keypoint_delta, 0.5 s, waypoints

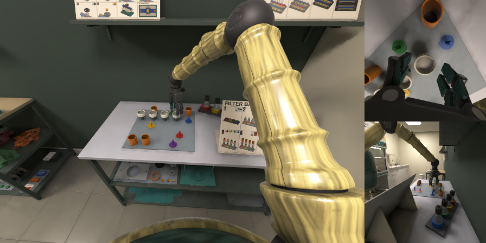R -41 539 765, 0 100 0, 52 0 -85, 72. Base. Head -13 40. Camera 645, 0 64 76, 100 0 0

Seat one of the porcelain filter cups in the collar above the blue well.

R499537500 B500500500
